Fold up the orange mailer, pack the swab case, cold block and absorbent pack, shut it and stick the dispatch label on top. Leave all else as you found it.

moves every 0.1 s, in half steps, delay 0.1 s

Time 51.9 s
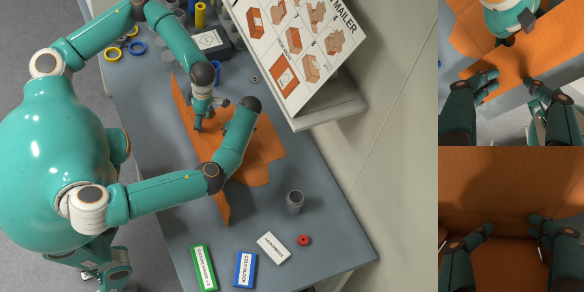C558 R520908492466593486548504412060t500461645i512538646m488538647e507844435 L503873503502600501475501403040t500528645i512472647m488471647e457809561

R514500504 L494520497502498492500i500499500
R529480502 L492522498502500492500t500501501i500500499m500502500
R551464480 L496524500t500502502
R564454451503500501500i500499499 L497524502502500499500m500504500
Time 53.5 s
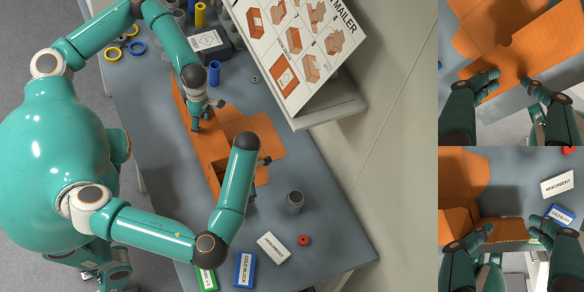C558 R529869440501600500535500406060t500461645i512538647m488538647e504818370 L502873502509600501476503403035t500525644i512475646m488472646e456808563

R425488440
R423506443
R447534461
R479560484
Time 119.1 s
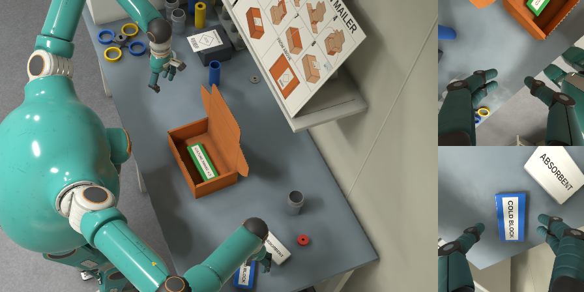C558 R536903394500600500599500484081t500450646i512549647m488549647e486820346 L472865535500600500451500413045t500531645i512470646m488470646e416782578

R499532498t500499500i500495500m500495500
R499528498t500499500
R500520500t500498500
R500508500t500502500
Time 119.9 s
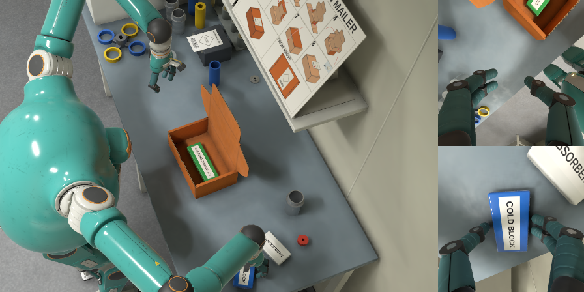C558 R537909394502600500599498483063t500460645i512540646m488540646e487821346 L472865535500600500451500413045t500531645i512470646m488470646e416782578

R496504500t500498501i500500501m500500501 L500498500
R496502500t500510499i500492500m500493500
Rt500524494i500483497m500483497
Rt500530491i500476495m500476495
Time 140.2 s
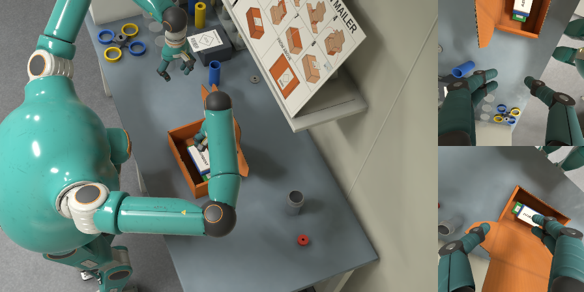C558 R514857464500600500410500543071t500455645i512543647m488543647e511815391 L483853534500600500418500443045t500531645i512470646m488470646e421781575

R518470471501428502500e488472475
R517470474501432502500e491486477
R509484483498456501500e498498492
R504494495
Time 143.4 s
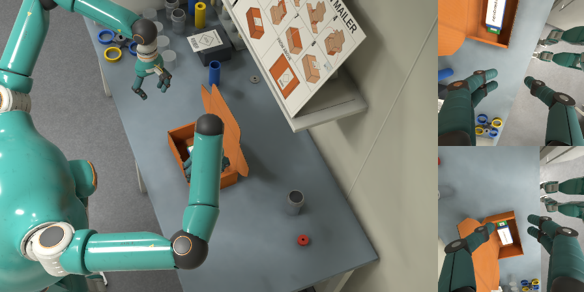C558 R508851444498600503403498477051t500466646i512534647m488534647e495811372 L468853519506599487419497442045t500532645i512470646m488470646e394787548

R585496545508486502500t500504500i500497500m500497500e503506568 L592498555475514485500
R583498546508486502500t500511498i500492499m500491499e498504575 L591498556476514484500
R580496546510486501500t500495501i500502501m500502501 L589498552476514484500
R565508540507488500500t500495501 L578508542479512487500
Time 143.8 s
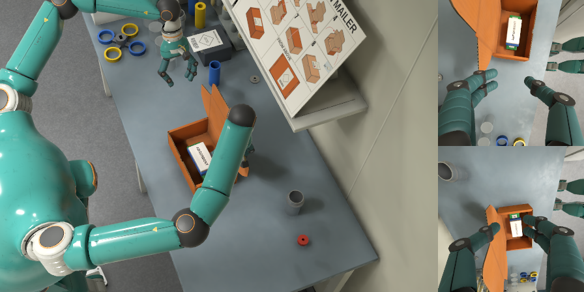C558 R528850455494599509407497465034t500475644i512527646m488527646e494812391 L490851532515593466412497453045t500532645i512470646m488470646e408800548

R549520532504490500500i500504501 L566520529482508490500
R526536520 L545532506490504492500
R509548511 L526542485
R499536505502500499500 L511532484
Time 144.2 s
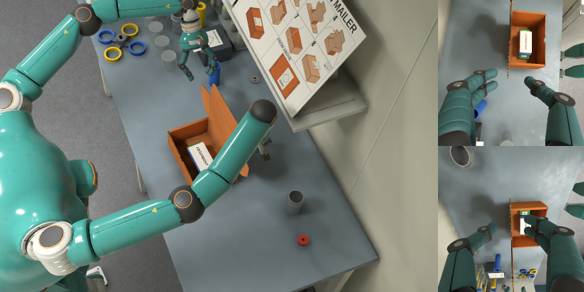C558 R537856461492599511409497459044t500469645i512530647m488530647e493815400 L502857535518587455409498458045t500532645i512470646m488470646e419809544

hold
hold
L498500501
R500502500
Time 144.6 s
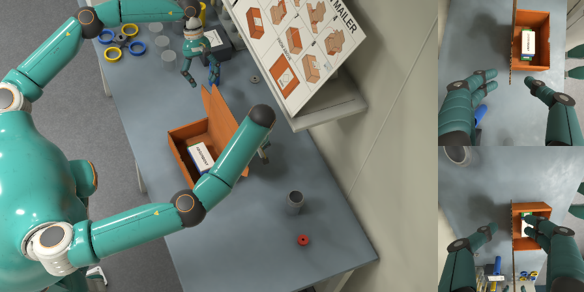C558 R537859461493599512409498459044t500469645i512530647m488530647e493816399 L503860534519587455409498458045t500532645i512470646m488470646e419810544

R500504500t500503500i500497500m500497500 L500502500t500497500i500503500m500503500
R498518501t500505500i500495500m500495500 L503516494t500495500i500505500m500504500
R498536504i500495500m500495500 L507532484m500504500
R498548504501500497500t500505500i500495500m500495500 L508542479t500495500i500504500m500504500
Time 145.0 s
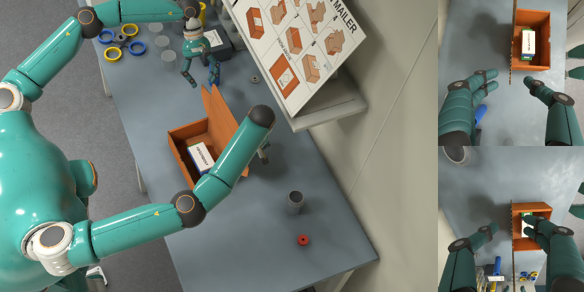C558 R536861461493599512409498459038t500472645i512527647m488527647e494819399 L503862533519588456409498458039t500528645i512473646m488472646e419811544

R497546506t500505500i500495500m500495500 L508540479501500497500t500496500i500504500m500504500e503508501
R498530504t500505500i500495500m500495500 L505526485t500496500i500504500m500504500
R498510501t500505500i500495500m500495500 L501508495t500496500i500504500m500504500
Rt500505500i500495500m500495500 Lt500496500i500504500m500504500
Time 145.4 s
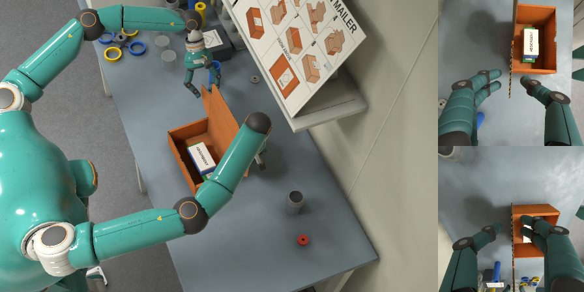C558 R536869462494599512409500459026t500478645i512521647m488522647e495822397 L505869529520587456409499458029t500523645i512477646m488477646e419812545

Rt500505500i500495500m500495500 Lt500496500i500504500m500504500
Rt500505500i500495500m500495500 Lt500496500i500504500m500504500
R500500500t500505500i500495500m500495500 Lt500496500i500504500m500504500
Rt500505500i500495500m500495500 Lt500496500i500504500m500504500
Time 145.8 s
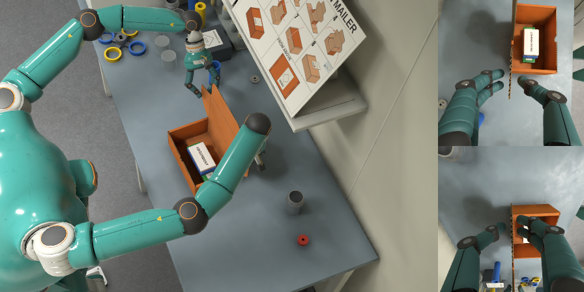C558 R536869462494599512409500459015t500484645i512516647m488516647e495822397 L505869530520587456409499458020t500518645i512482646m488481646e419812545

Rt500505500i500495500m500495500 Lt500496500i500504500m500504500
Rt500505500i500495500m500495500 Lt500496500i500504500m500504500
Rt500505500i500495500m500495500 Lt500496500i500504500m500504500
Rt500505500i500494500m500495500 Lt500496500i500504500m500504500
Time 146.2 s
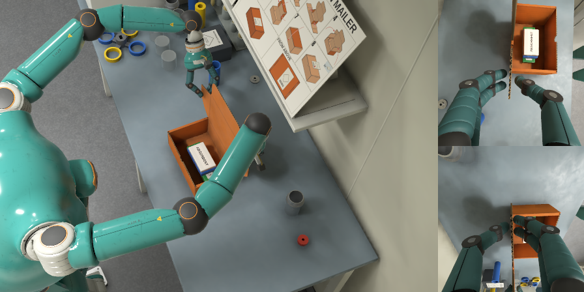C558 R536869462494599512409500459003t500490645i512510647m488510647e495822397 L505869530520587456409499458011t500514645i512486646m488486646e419812545

Rt500502500i500497500m500494500 Lt500496500i500504500m500504500
Rt500504498i500497498m500497498 Lt500496500i500504500m500504500
Rt500509495i500493496m500493496 Lt500496500i500505500m500504500
Rt500515492i500489494m500489494 Lt500496500i500499500m500504500
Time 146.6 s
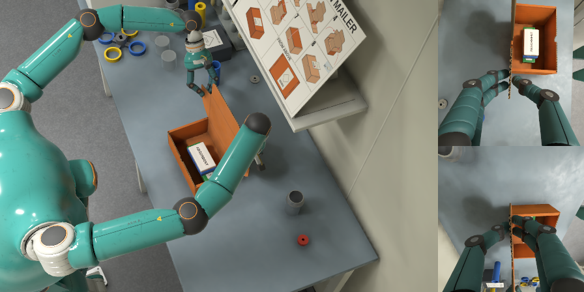C558 R536869462494599512409500459000t500492646i512508647m488508647e495822397 L505869530520587456409500458002t500509645i512490647m488490646e419812545

R497500499500506500500 L497502499500494500500t500499500i500501500m500501500
R491500496500528500500i500489495 L490502494500474500500t500494497i500505498m500504498
R483500494500548500500m500489495e506492466 L482502490501452502500t500489494i500510496m500508496
R478500494500558500500 L479500484501442502500t500486493i500512495m500512495
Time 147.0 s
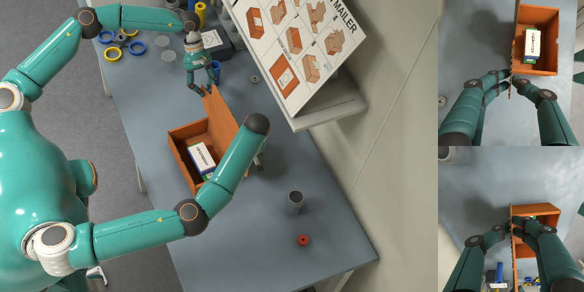C558 R535869462495599513404499472000t500493645i512507646m488508646e496822393 L504869529526588459416500446000t500507645i512491647m488490647e413808548

R476500498500560500500 L480500482500440500500t500487493i500510495m500512494
R478500501500560500500 L483500480498440501500m500513494e463446501
R477500504500558500500i500492496m500487494 L484500477498440501500i500509496m500514494e478438485
R477500509499558498500 L488500475500440500500t500488494
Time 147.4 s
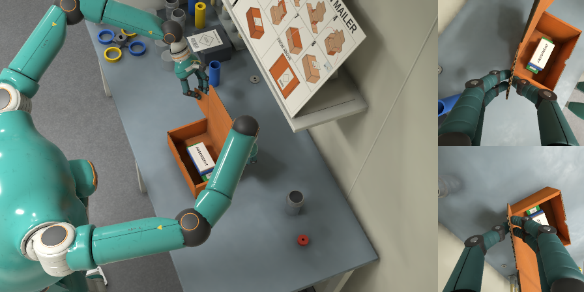C558 R530869461502599513401499515000t500493645i512506646m488509647e496821387 L500869526540588474447499415000t500506644i512493646m488490646e404797549

R477500511499560498500 L490500476500440500500
R478500513500560500500 L495500475501440502500e508444458
R480500514502558499500 L496500474501440502500e518460459
R478502513504556495500 L495502473502444496500
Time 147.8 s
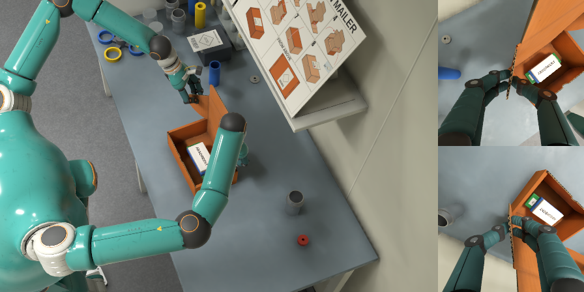C558 R526869463507599511417500556000t500493645i512507646m488508646e496820387 L498869521548588494488500401000t500506644i512493646m488490646e405785541

R477504511504552491500 L494506474504446491500e525448436
R476506510507548489500i500490496m500489495 L494508474505450488500e528468449
R477508511511546487500 L495510475505452485500e527492470
R477512511511548487500 L495512475504452484500e531514486
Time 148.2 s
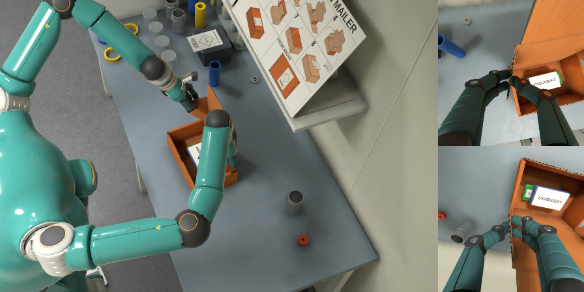C558 R521870465518598511444501583000t500493645i512507646m488507646e496818386 L497870516552584515526501403000t500506644i512492646m488490646e410779531

R478512513514552485500e501494502 L497512476502448480500e540522481
R478514513518550483500 L499514478502448476500
R479518503516530476500 L492518482508466470500
R475526494516510472500 L483526487514486469500
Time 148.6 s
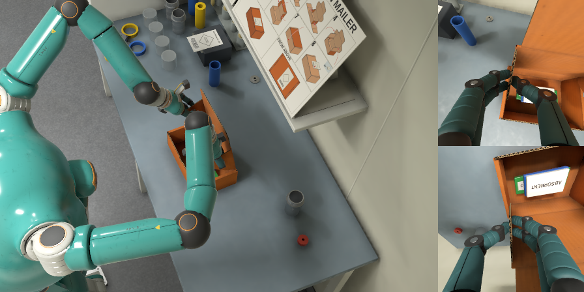C558 R517872467534593513476496597000t500493645i512507646m488507646e496818385 L495872511556575535557496418000t500506644i512493646m488491646e418782527

R475526489516502468500 L481526491515498466500
R478530490516500468500 L482528492515500466500
R481532491514500469500 L484530493515500466500
R483530491513500471500 L489526493514500469500e547548477
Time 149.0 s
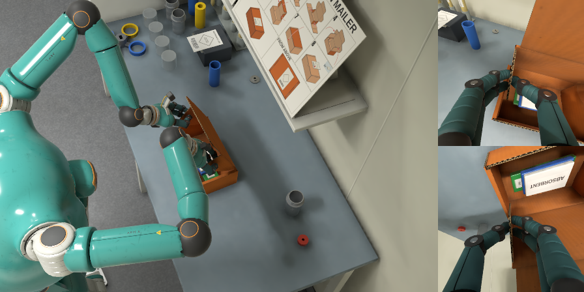C558 R512876465552583521476491597000t500493645i512507646m488507646e497820381 L491876509569558543558491419000t500506644i512493646m488490646e422787526

R491520496508498482500 L494516494509500481500
R497508499
hold
hold
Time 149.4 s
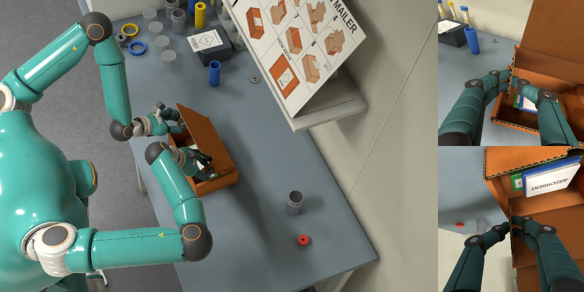C558 R510879464563573526474488596000t500493645i512507646m488508646e497823380 L489880508577545546556488418000t500506644i512492646m488491646e429793523

Lt500492496i500507497m500510496
Lt500498499i500502499m500503499
Lt500501500i500499500m500499500
Lt500502500i500498500m500498500
Lt500503500i500497500m500497500
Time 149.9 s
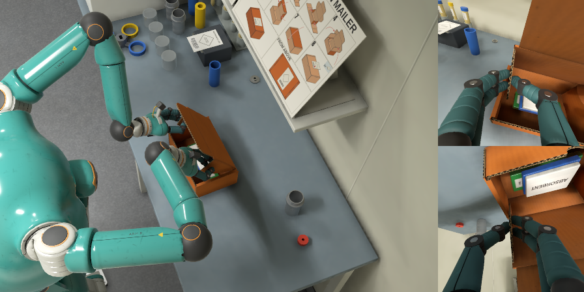C558 R510879464563573526474488596000t500493645i512507646m488508646e497823380 L489879508577544546556489418002t500508645i512490646m488488647e429793523

Lt500505500i500496500m500496500
Lt500510501i500491500m500492500
Li500491500m500492499
Li500495500m500494499
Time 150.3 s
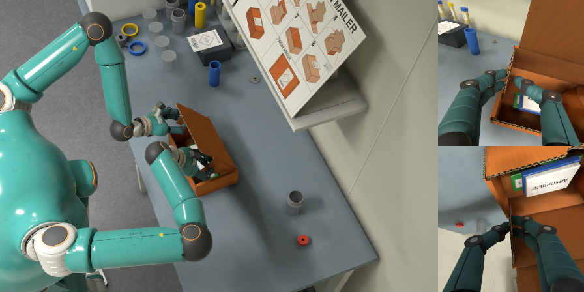C558 R510879464563573526474488596000t500493645i512507646m488508646e497823380 L489879508577544546556488418019t500517645i512483646m488480647e429793523

Lt500503500m500497499
Lm500502500
hold
L495498499m500504500
L476486486
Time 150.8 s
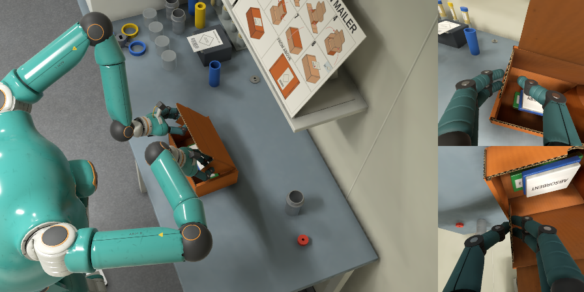C558 R510879464563573526474488596000t500493645i512507646m488508646e497823380 L489879508577544546556489418022t500519645i512481646m488480647e429793523

R502506499501500497500 L456474477m500502500
R500516500505502485500 L447470478498500501500
R497526499511502475500 L450472494497500506500m500503500e472464507
R495528499511500475500 L454474541494502517500m500501500e427448550
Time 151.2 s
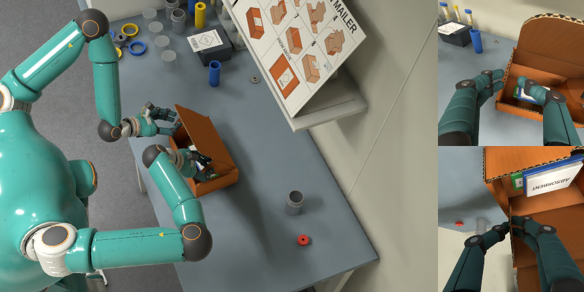C558 R510881464570566528474486596000t500493645i512507646m488508646e497827381 L479874504576546546556488418022t500519645i512481646m488481647e425788523

R495524499509500481500 L458474578489506529500
R496520500508500482500e500516507 L467462582484508540500e342454602
R497522499507500484500e501524513 L482450564480508544500e350472581
R499512498503502489500 L505434536480510542500e390484546
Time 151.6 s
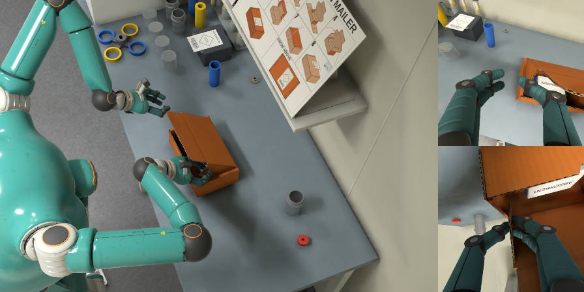C558 R508885464578554533472484594000t500493645i512507646m488508646e497831383 L471866520563569536555494417021t500520645i512481646m488482647e396778541

L518432515482510541500e439492522
L524430505482510541500e481500507
R502504499500500500500 L528444488483510542500e516500495
L532460467482510541500
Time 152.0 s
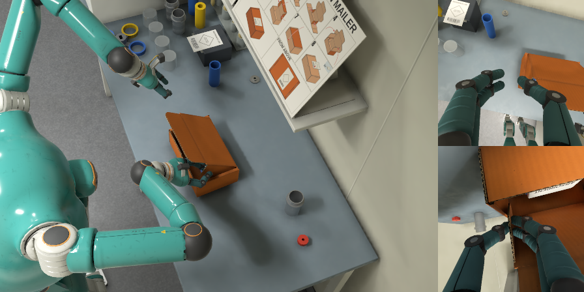C558 R508886464579552532472484595000t500493645i512507646m488508646e497832384 L475852521541589522550498414021t500520645i512481646m488482647e390778543

L539480440485510534500
L542500425488508528500
L541508420491506524500
L541508420490504522500
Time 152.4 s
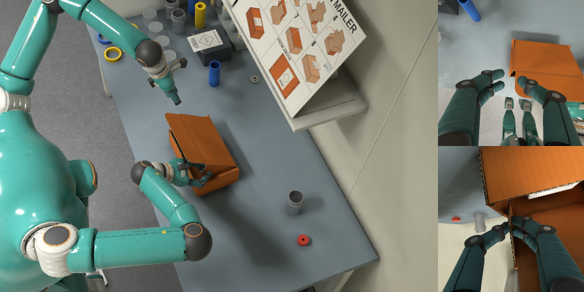C558 R508886464579552532472484595000t500493645i512507646m488508646e497832384 L483850508524596511546499411021t500520645i512481646m488482647e402778537

L544510421490504522500e579516437
L544510421490506522500
L544508421490506522500
L538508431491504519500
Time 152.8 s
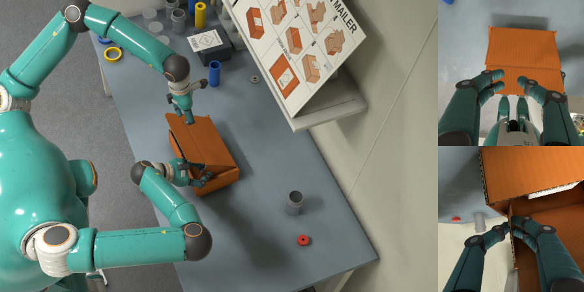C558 R508886464579552532472484595000t500493645i512507646m488508646e497832384 L493852489505600502542500409021t500520645i512481646m488482647e424784520

L522504459494502510500
Rt500514492i500492496m500488495
L501500502500500500500
hold
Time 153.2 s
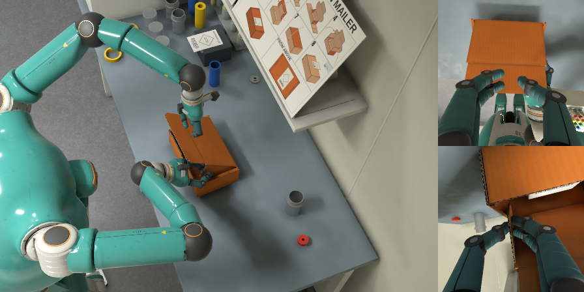C558 R508886464579552532472484595000t500493645i512507646m488508646e497832384 L495853483500600500541500409021t500520645i512481646m488482647e429786515

hold
L500500500
hold
hold
L501500502
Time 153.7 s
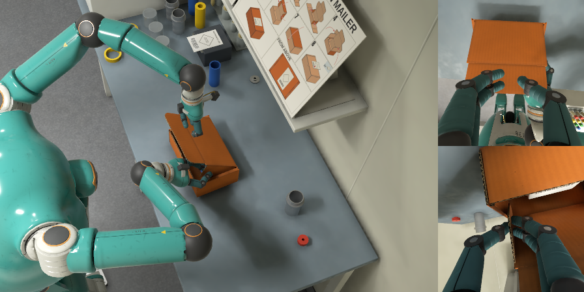C558 R508886464579552532472484595000t500493644i512507646m488508646e497832384 L496853484500600500541500409021t500520645i512481646m488482647e429787515

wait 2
Rt500513494i500492497m500489495 L500512500
Rt500506498i500497499m500495498 L498524501
Rt500499500i500501500m500501500 L498530501
R503502501t500498500i500502500m500502500 L500528500
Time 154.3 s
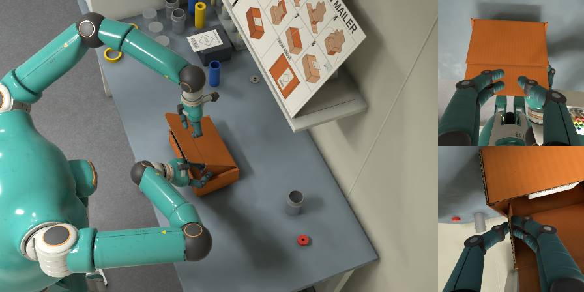C558 R508886464579552532472484595000t500492645i512507646m488509646e497832384 L495856484500600500541500409021t500520645i512481646m488482647e429788516

Rt500497500i500503500m500503500 L500518500
R498500501t500497500i500504500m500504500
R479486492t500490500i500510500m500509500
R459472485t500480499i500518500m500516500
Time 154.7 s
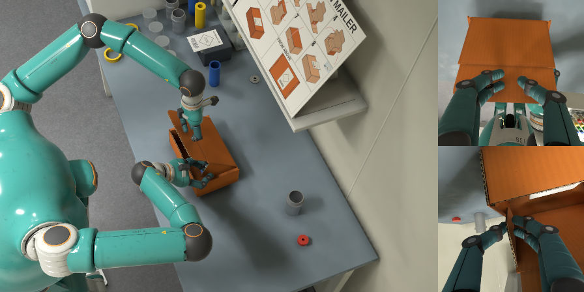C558 R508886463579552532472484595007t500487645i512511646m488513646e497832384 L495859484500600500541500409021t500520645i512481646m488482647e429789517

R453466479t500473499i500524501m500523500
R460470472501502502500t500473500i500527501m500527500
R490480448506512518500i500521500 L500502500
R523490424510524533500m500512500e496478407 L499506498
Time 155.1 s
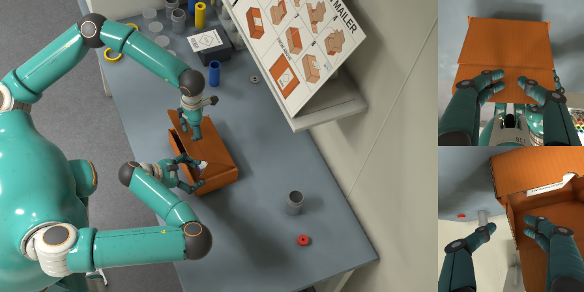C558 R499879458578554532473483595062t500458645i512537647m488538647e497829380 L495859484500600500541500409021t500520645i512481646m488482647e429789517

R540498410512530540500e489474382 L491526493m500499500
R544498414514532540500e481474384 L483550491
R552496458516536546500 L480562493e502510508
R559492510517540553500 L480562493
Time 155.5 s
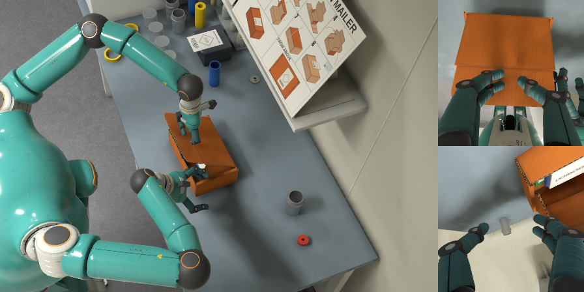C558 R507879440566572522502470595075t500453645i512546646m488546647e495824358 L493866482500600500541500409021t500520645i512481646m488482646e430791518

R561486536519542556500 L483554494
R559492537519542556500 L485558495m500498501
R562488535519540556500 L488552495
R562488535519540556500 L490550494
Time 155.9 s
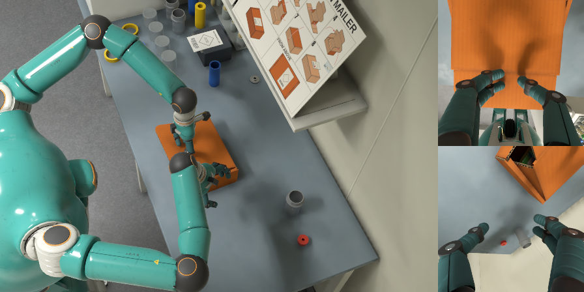C558 R518877446541590517539466586075t500453645i512546646m488546647e495824361 L490876481500600500541500409021t500520645i512481646m488482646e431793519

R560492535521542555500 L488552495
R553496536520542553500 L491548496
R539500542518542554500 L494530497
R520508551518542554500
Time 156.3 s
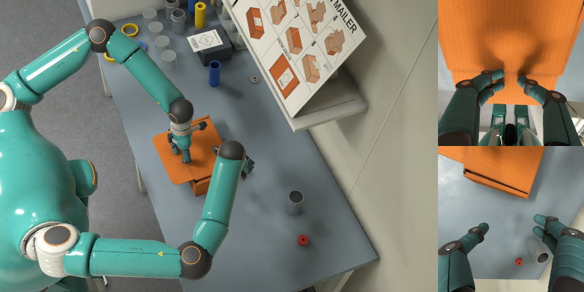C558 R531876454503597525577482561075t500453645i512546646m488546647e497829375 L487888480500600500541500409022t500519645i512481646m488481647e433797519

R501516557520542553500
R488522563520542553500
R482526564519542556500
R480526565519542556500
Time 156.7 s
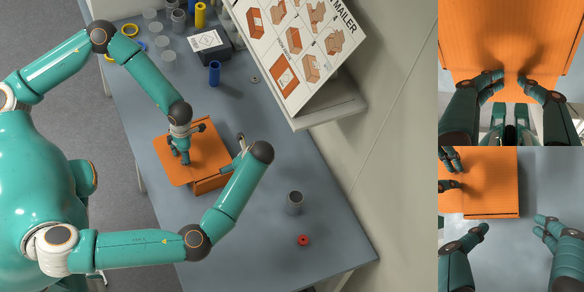C558 R530879467474587542594512533075t500453645i512546646m488546647e497837388 L487888480500600500541500409022t500519645i512481646m488481647e433797519

R479528563520542553500
R478530562518540550500
R477534555513528534500
R477536551507514517500e492528521 L497500499
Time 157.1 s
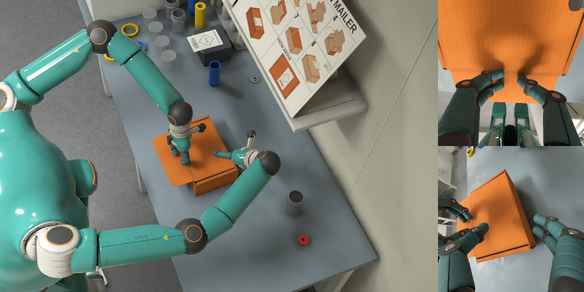C558 R525885481459567562589545510075t500453645i512546646m488546647e494848394 L487888480500600500541500409022t500519645i512481646m488481647e433797519

R476538542 L480500493
R480538533 L463502485m500501500e490478499
R484536516 L454502481
R490528503500500500500 L454504481
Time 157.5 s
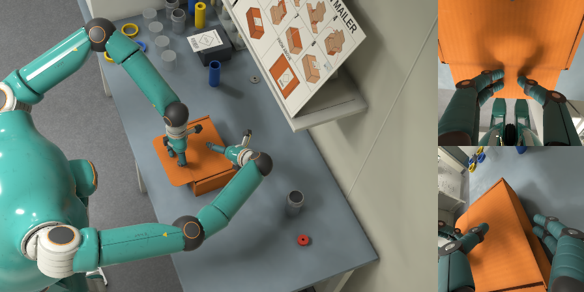C558 R520893489459564565587549507075t500453645i512546646m488546647e493852398 L482888478500600500541500409022t500519645i512481646m488481647e431794519

R497514499 L467512487501500497500
L482522492503500494500
R500500500 L494530497504500491500i500501500
L503534501505500488500i500500501
